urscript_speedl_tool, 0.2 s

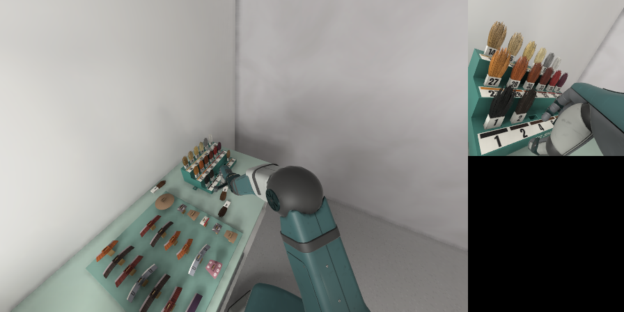R -72 659 554, -33 90 29, -11 -34 93, 20, tips 15 23 124, 16 71 125, 6 44 74. Base. Head 28 42. Camera 727, 0 67 74, 100 0 0

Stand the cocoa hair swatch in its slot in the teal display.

speedl(in_tool([0.000, -0.105, -0.021, 0.22, -0.62, -0.86]), a=5)
rq_move(203)
set_thumb([0.000, 0.000, 0.000])
set_index([0.000, 0.000, 0.000])
set_middle([0.000, 0.000, 0.000])
set_base([0.000, 0.000, 0.00])
set_head([0.00, 0.00])
